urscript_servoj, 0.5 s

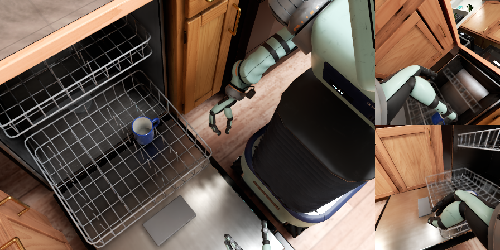R joints -30 8 -1 124 54 -28 33, 297 -225 278, 32 68 -66, 80 -57 -19, 13, tips 13 27 105, 18 52 106, 3 52 105. L joints 40 48 -52 91 -11 41 121, 476 52 389, -32 -94 10, -95 32 3, 81, tips 13 10 103, 18 -89 104, 3 -89 105. Torso joints 37. Camera 696 51 1289, -29 -32 -90, -78 62 3
servoj([-0.5208, 0.1440, -0.0152, 2.1606, 0.9339, -0.4829, 0.5710]) # right
rq_move(215) # right
set_thumb([0.013, 0.027, 0.105]) # right
set_index([0.018, 0.052, 0.106]) # right
set_middle([0.003, 0.052, 0.105]) # right
servoj([0.7054, 0.8320, -0.9041, 1.5838, -0.1914, 0.7207, 2.1192]) # left
rq_move(0) # left
set_thumb([0.013, 0.010, 0.103]) # left
set_index([0.018, -0.089, 0.104]) # left
set_middle([0.003, -0.089, 0.105]) # left
set_torso([0.037])

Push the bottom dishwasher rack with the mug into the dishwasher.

servoj([-0.4308, 0.1698, -0.0710, 1.9976, 1.1522, -0.2983, 0.6303]) # right
set_middle([0.003, 0.052, 0.106]) # right
